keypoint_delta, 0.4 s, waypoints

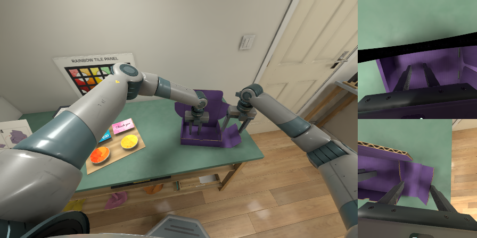R 311 584 475, -4 100 0, 100 4 -8, 91. L 98 642 501, 0 100 0, 100 0 -8, 40. Base. Head 9 46. Camera 657, 0 72 70, 100 0 0

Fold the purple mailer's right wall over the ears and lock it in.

R541538497500498500491502501 L500509500500500500500500500 B500500500 E499500
